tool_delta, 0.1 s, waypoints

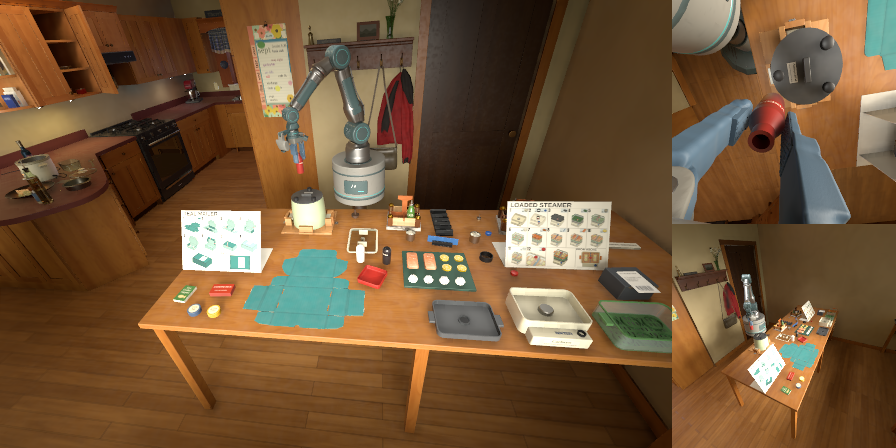R -261 576 1564, -1 100 0, -56 0 -83, 40. Base. Camera 1730, -4 55 84, 100 7 0

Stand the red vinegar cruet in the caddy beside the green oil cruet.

R500500500500500500491 B504520500
